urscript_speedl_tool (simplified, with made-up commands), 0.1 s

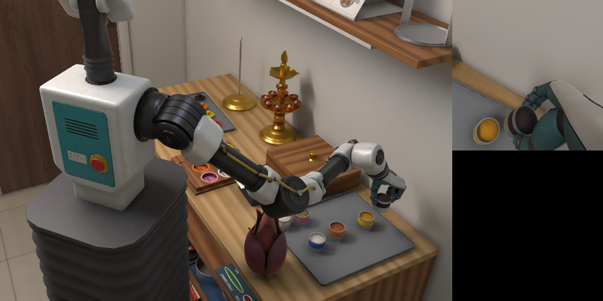R 499 999 1233, -1 100 0, 93 0 36, 43, tips 15 17 124, 24 75 125, 7 74 125, -10 41 57, -21 40 52. Base. Camera 1924, 1 56 83, 100 -2 0

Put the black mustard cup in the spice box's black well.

speedl(in_tool([0.184, -0.001, -0.028, -0.01, -0.02, 0.73]), a=5)
rq_move(181)
set_thumb([0.000, 0.000, 0.000])
set_index([0.000, 0.000, 0.000])
set_middle([0.000, 0.000, 0.000])
set_ring([0.000, 0.000, 0.000])
set_little([0.000, 0.000, 0.000])
set_base([0.000, 0.000, 0.00])
